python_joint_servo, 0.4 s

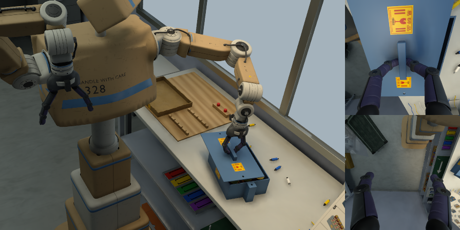R joints 154 31 -105 117 -84 57 82, 266 -220 511, 0 0 -100, 0 100 0, 126, tips 0 -74 146, 0 74 147. L joints 74 65 -92 95 -75 -6 12, 327 444 132, -4 -3 -100, 29 96 -4, 9, tips 0 13 145, 0 -13 146. Torso joints 645. Base. Camera 1201 -495 1222, -66 46 -59, 53 84 7
right.servo_j([2.685, 0.533, -1.827, 2.039, -1.468, 0.992, 1.431])
right.gripper.move(0.126)
right.move_thumb(0.000, -0.074, 0.146)
right.move_index(0.000, 0.074, 0.147)
left.servo_j([1.297, 1.136, -1.610, 1.663, -1.306, -0.098, 0.215])
left.gripper.move(0.009)
left.move_thumb(0.000, 0.013, 0.145)
left.move_index(0.000, -0.013, 0.146)
torso.move(0.645)
base.move(0.000, 0.000, 0.000)

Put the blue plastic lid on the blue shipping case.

right.servo_j([2.688, 0.536, -1.824, 2.044, -1.468, 0.995, 1.436])
left.servo_j([1.300, 1.035, -1.625, 1.381, -1.289, -0.028, 0.036])
left.gripper.move(0.000)
left.move_thumb(0.000, -0.010, 0.132)
left.move_index(0.000, 0.023, 0.124)
